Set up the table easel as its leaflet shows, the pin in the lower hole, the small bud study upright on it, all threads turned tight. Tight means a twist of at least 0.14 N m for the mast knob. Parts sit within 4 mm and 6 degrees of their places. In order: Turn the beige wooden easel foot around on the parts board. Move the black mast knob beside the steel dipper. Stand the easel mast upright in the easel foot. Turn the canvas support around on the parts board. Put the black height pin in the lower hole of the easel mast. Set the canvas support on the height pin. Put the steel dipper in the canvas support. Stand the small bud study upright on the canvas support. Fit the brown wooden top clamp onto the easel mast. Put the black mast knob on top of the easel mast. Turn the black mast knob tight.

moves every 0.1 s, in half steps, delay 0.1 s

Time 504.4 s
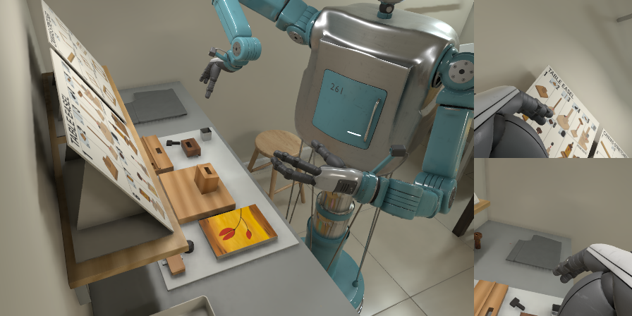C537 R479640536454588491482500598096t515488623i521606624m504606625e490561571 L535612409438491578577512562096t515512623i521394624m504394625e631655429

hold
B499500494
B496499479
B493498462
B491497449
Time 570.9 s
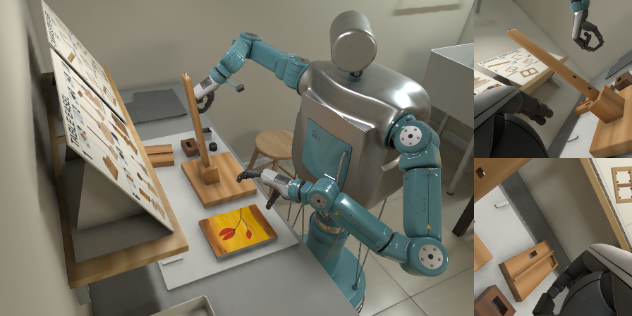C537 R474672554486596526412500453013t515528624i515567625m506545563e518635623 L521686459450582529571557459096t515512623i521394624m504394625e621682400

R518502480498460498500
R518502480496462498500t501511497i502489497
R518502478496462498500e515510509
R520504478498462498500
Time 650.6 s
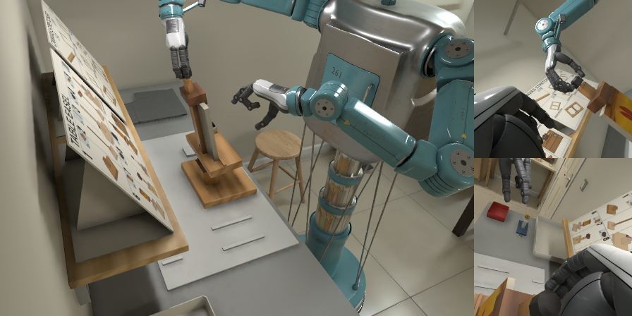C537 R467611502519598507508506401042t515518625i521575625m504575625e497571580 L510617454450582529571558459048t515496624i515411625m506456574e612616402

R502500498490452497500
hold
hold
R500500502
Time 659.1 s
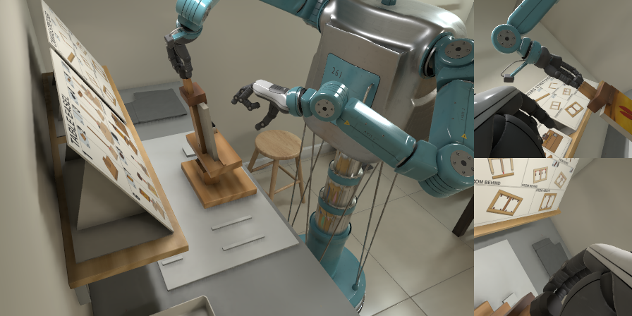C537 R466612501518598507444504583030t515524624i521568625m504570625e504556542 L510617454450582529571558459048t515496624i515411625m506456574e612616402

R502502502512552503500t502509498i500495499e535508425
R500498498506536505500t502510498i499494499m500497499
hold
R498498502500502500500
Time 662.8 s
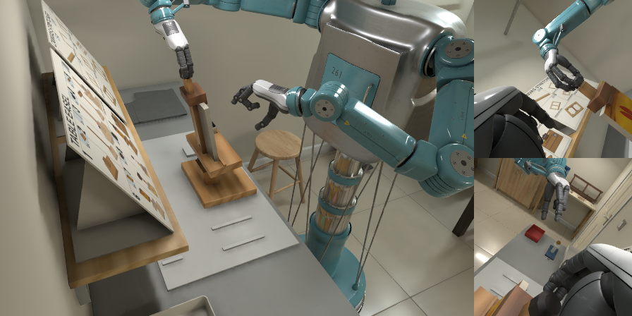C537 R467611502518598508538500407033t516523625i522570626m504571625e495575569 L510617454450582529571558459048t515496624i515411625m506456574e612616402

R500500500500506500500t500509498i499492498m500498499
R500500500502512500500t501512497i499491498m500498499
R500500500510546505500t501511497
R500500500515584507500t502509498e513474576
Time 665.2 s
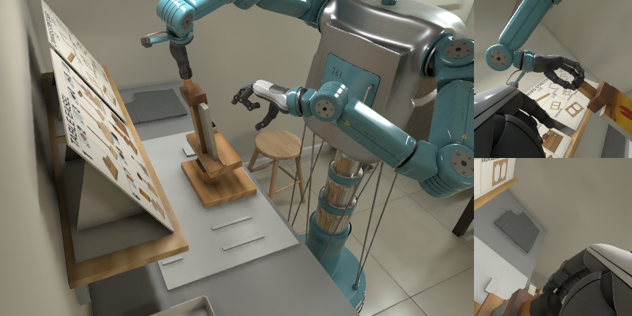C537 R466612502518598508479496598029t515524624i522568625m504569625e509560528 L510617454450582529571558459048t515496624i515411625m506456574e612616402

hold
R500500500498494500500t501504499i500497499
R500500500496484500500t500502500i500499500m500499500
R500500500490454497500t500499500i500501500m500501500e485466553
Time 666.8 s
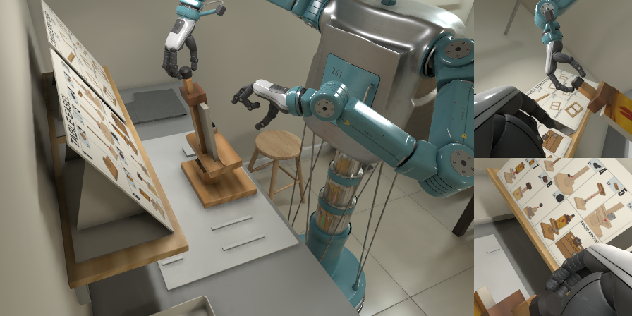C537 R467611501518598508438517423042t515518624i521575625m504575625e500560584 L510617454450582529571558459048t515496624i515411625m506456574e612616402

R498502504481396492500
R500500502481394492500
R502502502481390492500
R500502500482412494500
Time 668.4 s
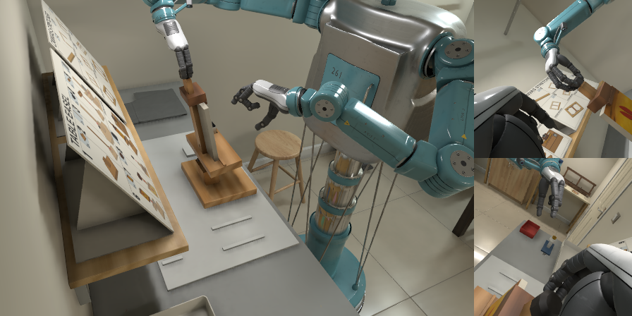C537 R467612502518598508528502404029t515525624i522569625m504570625e495575572 L510617454450582529571558459048t515496624i515411625m506456574e612616402

R500500498517592508500t502514497i499491498m501494499
R500498498517594508500
R498500498515594507500
R498500498516596505500e513456507
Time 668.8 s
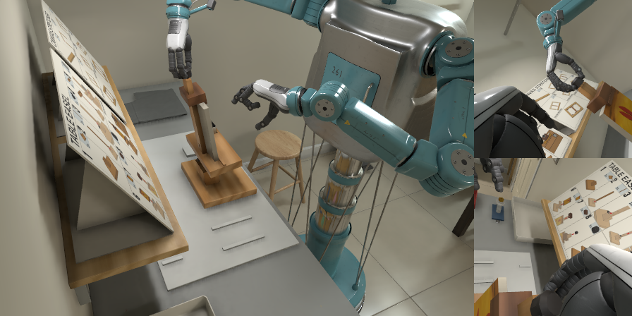C537 R467612502518598508464514408028t515526624i521569625m504569625e498569584 L510617454450582529571558459048t515496624i515411625m506456574e612616402

R500500498516596505500t501511497i500493498m500496498
R498500498518596506500t501510498i500494499m500497499
R498500498517596508500t501509498i499495499
R498500498517596508500e504458430
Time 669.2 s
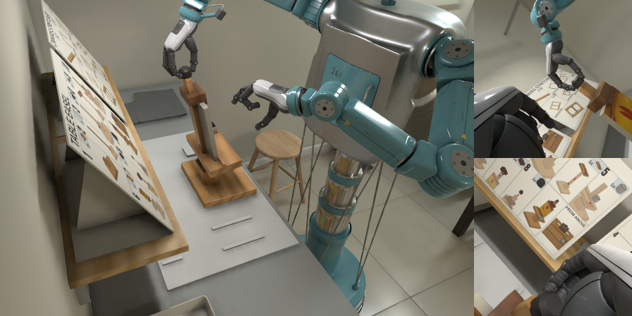C537 R467612502519598508413520454029t515525624i522569625m504569625e500561582 L510617454450582529571558459048t515496624i515411625m506456574e612616401

R498500498517596508500i499495499
R498500500516590505500
R498500500510556505500
R500498500504522502500
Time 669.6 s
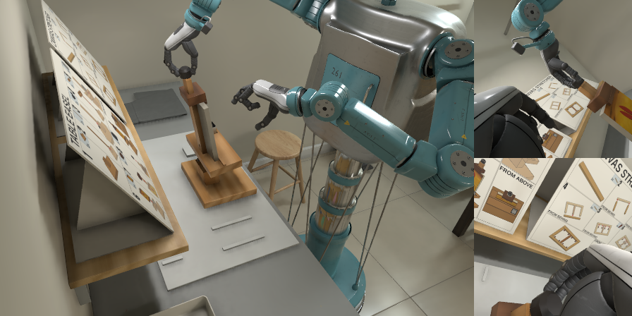C537 R467612501518598507403517519029t515525624i521569625m504569625e501554566 L510617454450582529571558459048t515496624i515411625m506456574e612616402

hold
hold
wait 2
Rt502508498m500497499
hold
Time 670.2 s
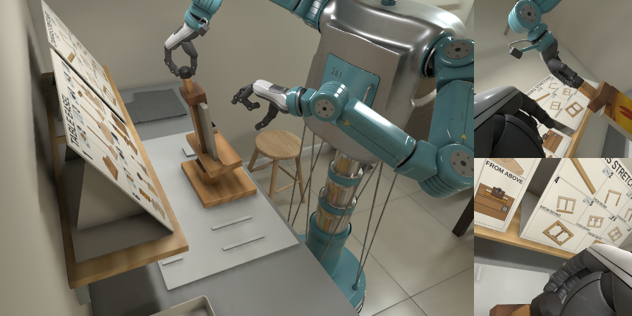C537 R467612501518598507404516523029t515525624i521569625m504570625e501554563 L510617454450582529571558459048t515496624i515411625m506456574e612616402

hold
R500498498502502500500t502516496i499490498m500495498
R500498498502510500500t503526492i499484496m500491497
R498500500508546503500t504530489i499482494m500490496e506494452
R498500502516586505500i499481494m501489496
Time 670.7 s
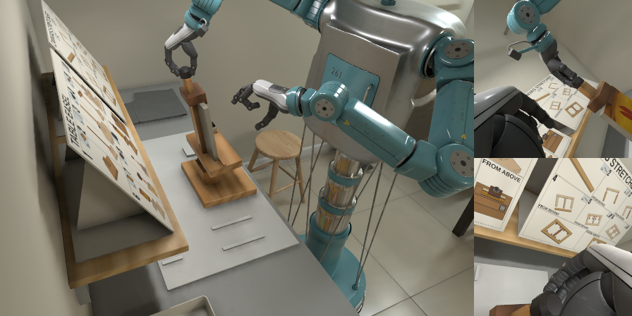C537 R467612501518598507406515530027t516526624i521568625m504569625e501554562 L510617454450582529571558459048t515496624i515411625m506456574e612616402

R498498500521604508500t504528490i499482494
R500498500519600508500t504527491i499483495m501490497
R500498502512564505500t506525492i499485496m500490497
Rt508523493i499488496m500491497
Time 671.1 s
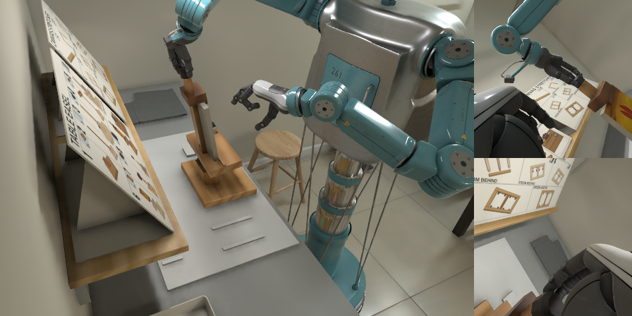C537 R467612501518598507446504584027t511526624i521567625m505569625e504557543 L510617454450582529571557459048t515496624i515411625m506456574e612616401

R502498502502506500500t510519495i499490498m500492498
Rt510516496i499492498m500493498
Rt511515496i499494498m499494498
R500498500500500500500t507510498i499496499m500496499
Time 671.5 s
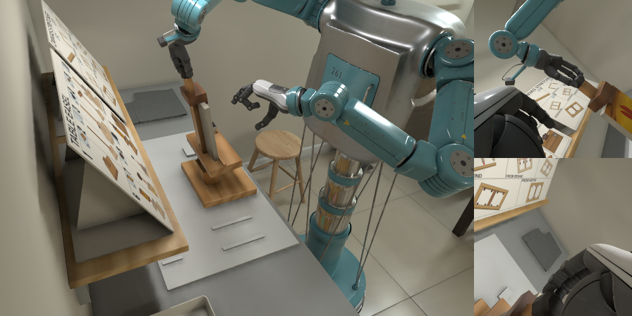C537 R467612501518598508450502587028t512526624i521567625m504570625e504558540 L510617454450582529571558459048t515496624i515411625m506456574e612616402

Rt501504500i500498500m500498500
Rt495499500i500501500m501501500
Rt495499500i500502500m500501500
Rt496498500i500502500m500502500
Rt497498499i500503500m500502500
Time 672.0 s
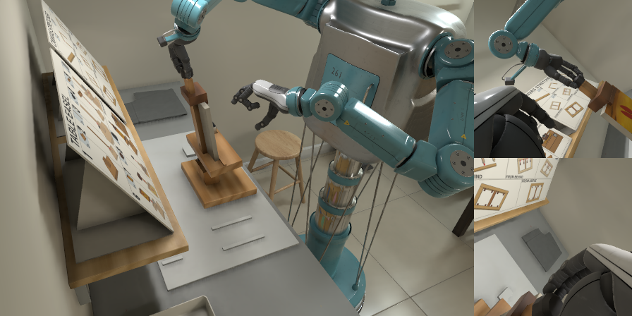C537 R466612501518598508450502587030t514524625i521568625m504571626e504558540 L510617454450582529571558459048t515496624i515411625m506456574e612616402

Rt499493499i500506500m500506499
Rt502489499i500512500m500510499
Rt503491500i500509500m500508500
Rm500504500
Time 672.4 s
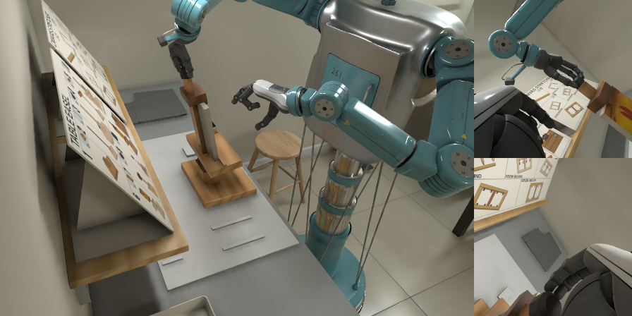C537 R467612501518598508450502587043t512518624i521575625m504577625e504558540 L510617454450582529571558459048t515496624i515411625m506456574e612616402

hold
Rt501500500m500499500
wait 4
R500502502
hold
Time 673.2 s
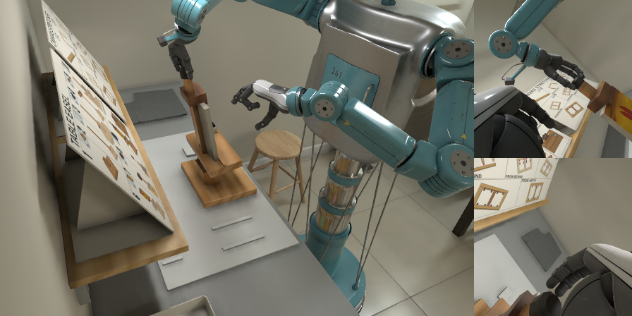C537 R467612501518598508450502587052t515513624i522580625m504580625e504558540 L510617454450582529571558459048t515496624i515411625m506456574e612616402

hold
hold
R496480498t501495500i500506500m500506500
R492460499t501489500i500511500m500511500e511482491
R497452512500496504500t500484500i500516500m500516500e509466513
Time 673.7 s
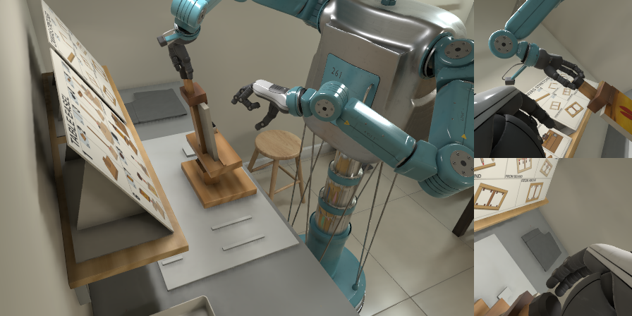C537 R466611502518598508450502587053t515512624i522581625m504581625e504558540 L510617454450582529571558459048t515496624i515411625m506456574e612616402

R507456531501488506500t500485500i500514500m500514500
R519476558503482510500
R529500575503476514500
R538514588503472516500
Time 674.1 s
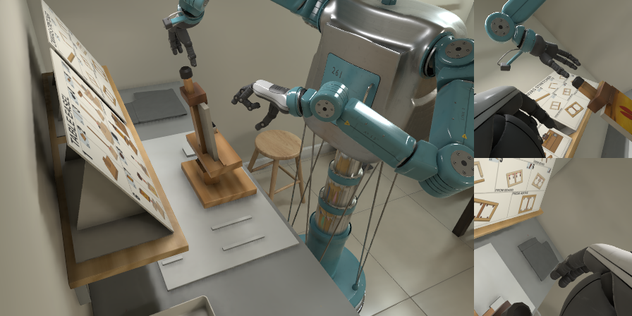C537 R467602508513599510444499583088t515495624i522598625m504598625e505550549 L510617454450582529571558459048t515496624i515411625m506456574e612616402

R544516594505470516500
R545518599504470518500e513490620
R545518601504468518500
R542516588505472514500
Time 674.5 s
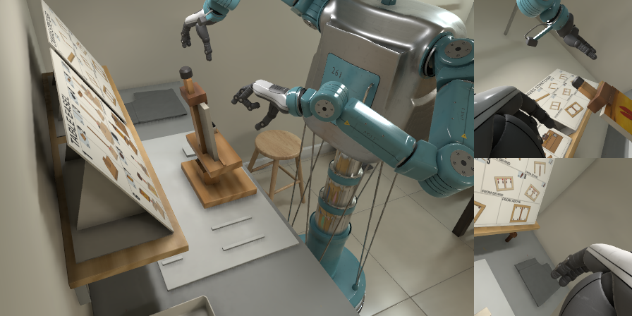C537 R475605528497599513428489569090t515494624i522599625m504599625e505546575 L510617454450582529571558459048t515496624i515411625m506456574e612616402

R534514567505478511500
R520510540503486506500
hold
R500500502
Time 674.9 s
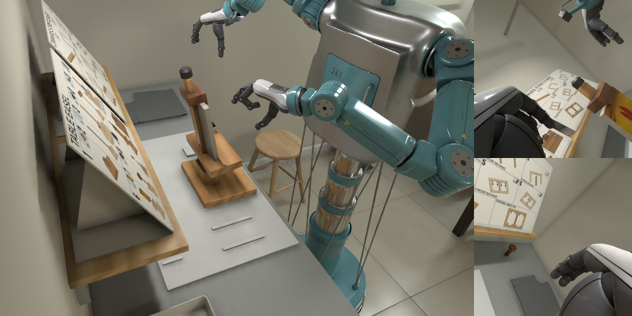C537 R481608543485598513419480556090t515494624i522599625m504599625e508550593 L510616454450582529571558459048t515496624i515411625m506456574e612616402

hold
R500500500
hold
hold
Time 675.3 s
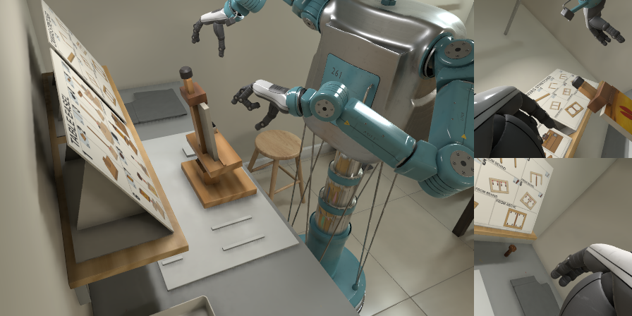C537 R481608543485598513419480555090t515494624i522599625m504599625e508550593 L510617454450582529571558459048t515496624i515411625m506456574e612616401

hold
hold
hold
hold
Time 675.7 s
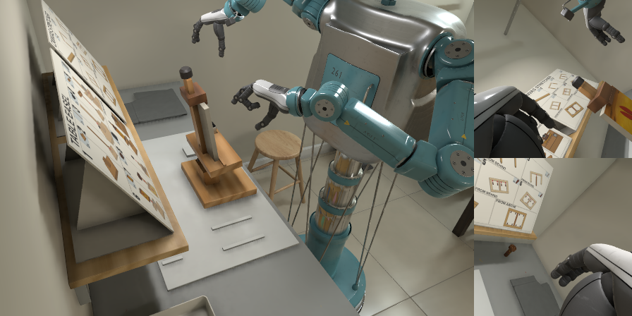C537 R481608543485598513419480555090t515494624i522599625m504599625e508550593 L510617454450582529571558459048t515496624i515411625m506456574e612616402

hold
hold
hold
hold
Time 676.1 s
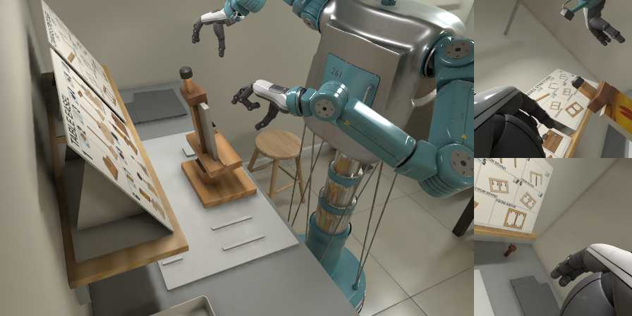C537 R481608543485598513419480555090t515494624i522599625m504599625e508550593 L510617454450582529571558459048t515496624i515411625m506456574e612616402

done
